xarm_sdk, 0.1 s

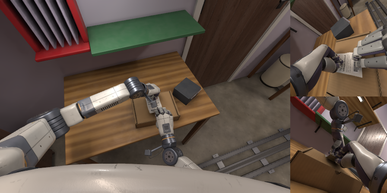R 447 -35 91, 83 24 -50, 49 10 87, 0, tips 15 42 124, 20 53 126, 4 54 124, -12 50 121, -27 50 109. L 523 -16 78, 0 0 -100, -71 70 0, 0, tips 12 -43 122, 22 -48 125, 4 -50 124, -13 -51 122, -27 -53 109. Base. Head 3 57. Camera 120 4 732, 55 3 -84, 6 -100 0
right.set_servo_cartesian([447.5, -34.7, 90.9, 119.7, -1.9, 105.3])
right.set_gripper_position(0)
right.move_thumb(14.7, 42.4, 124.0)
right.move_index(20.4, 52.8, 125.5)
right.move_middle(4.3, 54.0, 124.4)
right.move_ring(-11.7, 50.2, 120.8)
right.move_little(-27.3, 50.2, 109.2)
left.set_servo_cartesian([522.5, -15.7, 78.1, -179.8, 0.1, -134.7])
left.set_gripper_position(0)
left.move_thumb(12.3, -42.5, 122.4)
left.move_index(22.0, -47.6, 124.7)
left.move_middle(3.8, -50.0, 123.9)
left.move_ring(-12.6, -51.0, 121.7)
left.move_little(-27.3, -52.7, 109.2)
base.move(0.0, 0.0, 0.0)
head.move(3.2, 56.9)

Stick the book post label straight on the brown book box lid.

right.set_servo_cartesian([448.0, -34.9, 91.0, 119.8, -1.9, 105.3])
right.set_gripper_position(2)
right.move_thumb(16.7, 53.4, 120.0)
right.move_index(19.9, 43.0, 121.7)
right.move_middle(4.5, 50.3, 122.6)
right.move_ring(-12.5, 50.7, 120.5)
right.move_little(-27.4, 50.1, 109.3)
left.set_servo_cartesian([502.6, -19.7, 73.0, -180.1, 0.0, -134.7])
left.move_thumb(16.5, -65.3, 112.1)
left.move_index(20.0, -38.6, 119.7)
left.move_middle(4.9, -45.0, 121.4)
left.move_ring(-12.6, -51.2, 121.7)
left.move_little(-27.3, -52.9, 109.1)
